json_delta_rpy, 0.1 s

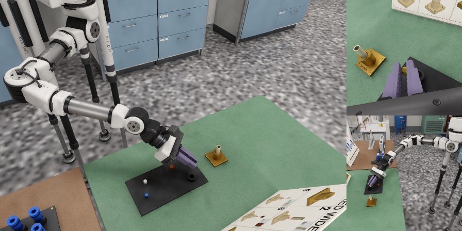R 888 -47 866, 72 38 -58, 47 -88 1, 10. Camera 1162 -434 1496, -51 54 -68, 71 70 3

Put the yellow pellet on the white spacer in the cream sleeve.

{"arm": {"position": {"x": 2.2, "y": 17.9, "z": 6.9}, "rotation": {"roll": 0.1, "pitch": -0.2, "yaw": -3.5}, "grip": 0.00}}
